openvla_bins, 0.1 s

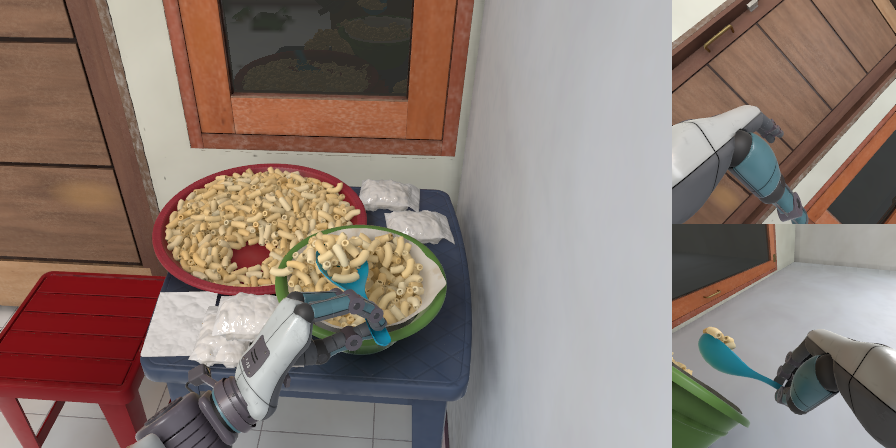R 38 121 718, 91 -7 42, 15 -87 -47, 0, tips 22 46 153, 33 67 154, 10 65 154. L -819 -159 975, 90 -26 34, 41 75 -52, 119, tips 21 14 152, 30 -130 154, 6 -130 154. Camera 1351, -2 -79 -61

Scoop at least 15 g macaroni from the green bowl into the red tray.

128 128 128 128 128 128 0 128 128 128 128 128 128 128 128 128 128 128 128 128 128 128 255 128 128 128 128 128 128 128 128 128
